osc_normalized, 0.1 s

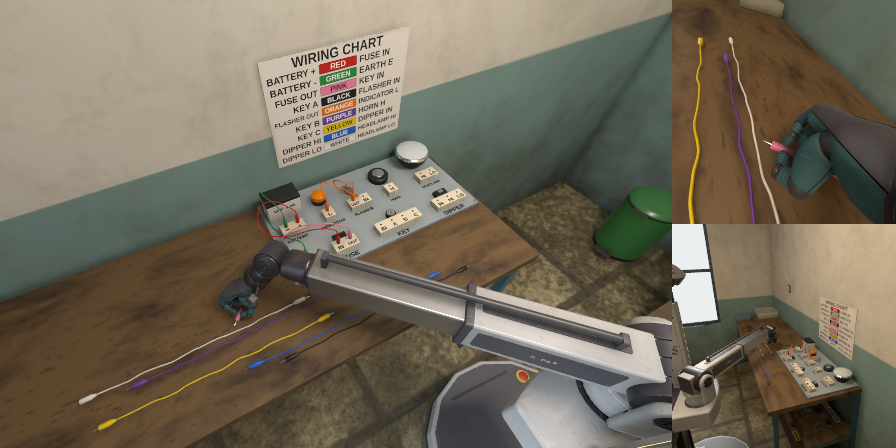R 561 715 12, -29 13 -95, 61 79 -8, 0, tips 18 37 104, 20 57 103, 7 33 70, -8 28 65, -17 31 56. Base. Camera 93 609 841, 61 -23 -76, -39 -92 -3

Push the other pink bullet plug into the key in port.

[0.004, -0.063, 0.123, -0.026, -0.053, 0.067, 1.00, 0.000, 0.000, 0.000, 0.000, 0.000, 0.000, 0.000, 0.000, 0.000, 0.001, 0.006, -0.006, 0.000, 0.000, 0.000, 0.000, 0.000, 0.000]
